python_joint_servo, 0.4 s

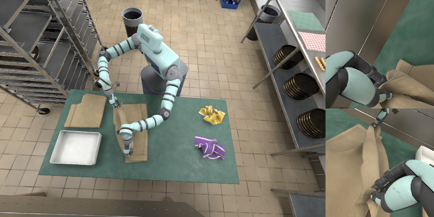R joints 92 33 -60 83 105 -66 45, 556 94 103, -30 28 -91, 69 73 0, 0, tips 14 38 102, 18 48 105, 3 44 104. L joints 74 52 -29 61 62 -111 82, 692 442 78, -13 16 -98, -75 -66 0, 0, tips 13 -28 105, 18 -41 105, 4 -40 105. Torso joints 144. Base. Camera 676 671 1147, -32 -29 -90, -76 64 7
right.servo_j([1.605, 0.578, -1.049, 1.452, 1.833, -1.150, 0.782])
right.gripper.move(0.000)
right.move_thumb(0.014, 0.038, 0.102)
right.move_index(0.018, 0.048, 0.105)
right.move_middle(0.003, 0.044, 0.104)
left.servo_j([1.284, 0.900, -0.498, 1.067, 1.076, -1.937, 1.434])
left.gripper.move(0.000)
left.move_thumb(0.013, -0.028, 0.105)
left.move_index(0.018, -0.041, 0.105)
left.move_middle(0.004, -0.040, 0.105)
torso.move(0.144)
base.move(0.000, 0.000, 0.000)

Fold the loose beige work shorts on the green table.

right.servo_j([1.689, 0.579, -1.055, 1.525, 1.842, -1.185, 0.914])
right.move_thumb(0.017, 0.062, 0.088)
right.move_index(0.016, 0.027, 0.095)
right.move_middle(0.004, 0.035, 0.099)
left.servo_j([1.273, 0.951, -0.451, 1.140, 1.147, -2.031, 1.441])
left.move_thumb(0.017, -0.063, 0.087)
left.move_index(0.014, -0.019, 0.092)
left.move_middle(0.004, -0.029, 0.098)
